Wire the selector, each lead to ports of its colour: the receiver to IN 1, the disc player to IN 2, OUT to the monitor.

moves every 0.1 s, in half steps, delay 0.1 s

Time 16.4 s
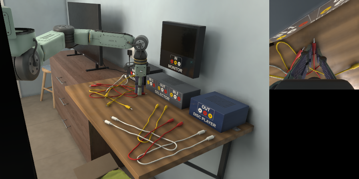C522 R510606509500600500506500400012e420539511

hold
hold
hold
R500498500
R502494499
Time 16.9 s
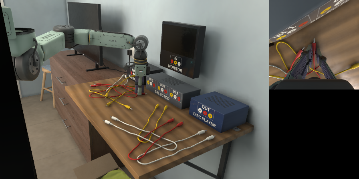C522 R510606509500600500506500400011e420539511

R505482497500490500500
R508464494499476498500
R513448491499456498500e511468495
R519438488501436497500e512458492
R523456493501436497500e521468492
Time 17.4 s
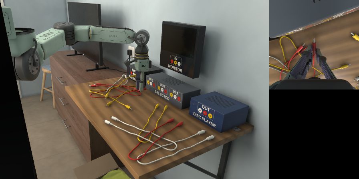C522 R513598508501600500529500404011e421536511

R525492501501460497500
R521514505500482500500
R513516504
hold
R501502502
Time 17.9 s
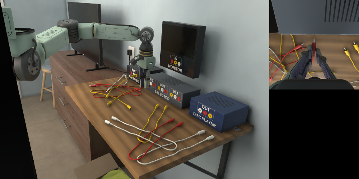C522 R517597508501600501552500415011e426533509

hold
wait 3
R504500503
R507500505499498498500
R510500506
R512500505
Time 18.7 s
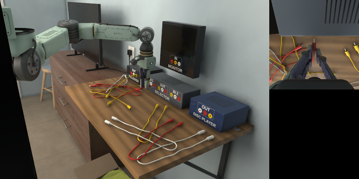C522 R518597509502600501552500415011e427533509

R512500505
R511500508502500499500
R512500510
R513500509
R516500510
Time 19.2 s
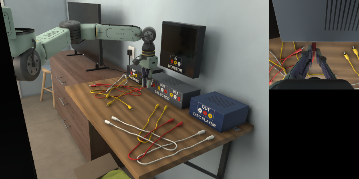C522 R521597511502600501553500415011e429534509

R516500510501500497500
R516500510503500496500
R516500510
R513500507
hold
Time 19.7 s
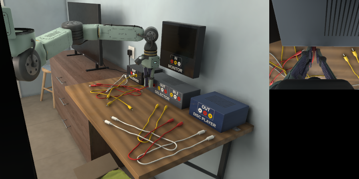C522 R523597512502600501553500415011e432535508

hold
R513500507
R513500509
hold
R513500509
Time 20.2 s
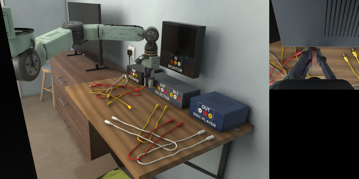C522 R523597512501600501553500415011e432535508

hold
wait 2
R504500503
R499500498e481492503
R497500499
hold
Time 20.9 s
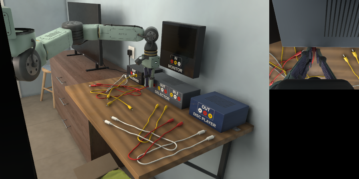C522 R523597512503600502553500415011e431534508

hold
R499500498500500500517
hold
hold
hold
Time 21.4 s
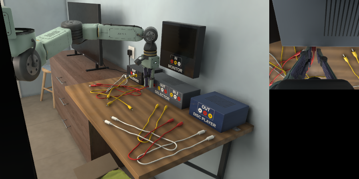C522 R523597512503600502553500415019e431534509

hold
hold
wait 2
R497484499500500500490
R492466497500496500500
R479444497500480500500
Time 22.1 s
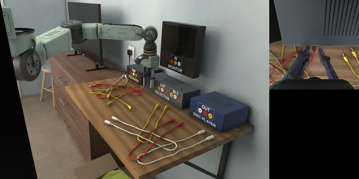C522 R523595512503600502553500415026e431534509

R462436499500458500500e462458499
R434452502498434501500e438458502
R409478506498416501500e417466504
R396494508496406502500e404472502
R395500506496406502500e406474496
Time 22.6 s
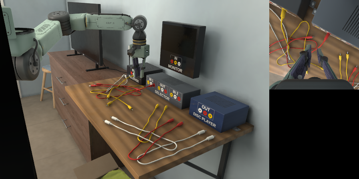C522 R507584512502600503588500453018e418525509

R395500506496406502500e403474491
R395502506498406501500e404474484
R395502506498406501500e403500487
R395504506496404500500e400512484
R403510507496410500500
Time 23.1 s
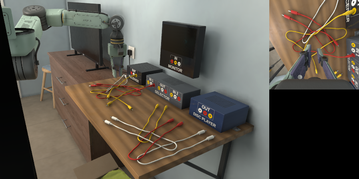C522 R479584514500600502593499536018e392519506

R411520505497416499500
R443526502498438501500
R476528501498460501500
R496520500498480501500
hold
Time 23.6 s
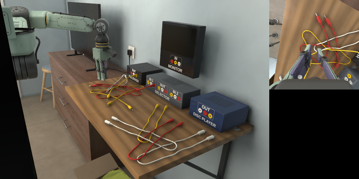C522 R464590514500600500558500581018e375521501

hold
hold
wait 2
R505512497500498500500e507496501
R512530494500494500500
R519556488500490500500
